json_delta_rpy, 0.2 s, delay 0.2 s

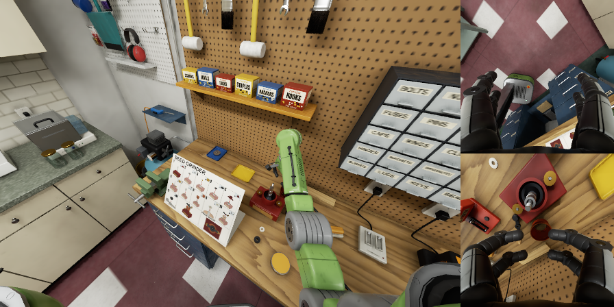R 590 -276 201, 4 -14 -99, 97 23 1, 35, tips 18 -27 131, 18 24 131, -18 24 131, -18 -24 131. L 179 669 250, 0 0 -100, 99 15 0, 126, tips 18 74 147, 18 -74 147, -18 -74 147, -18 74 147. Base. Head -2 42. Camera 117 -1 800, 75 -3 -66, -4 -100 0

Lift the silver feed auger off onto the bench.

{"right": {"position": {"x": -6.3, "y": 9.3, "z": -10.1}, "rotation": {"roll": -1.1, "pitch": 0.0, "yaw": -1.6}, "grip": 0.22, "thumb": {"thumb_x": 0.0, "thumb_y": 5.6, "thumb_z": -2.4}}}
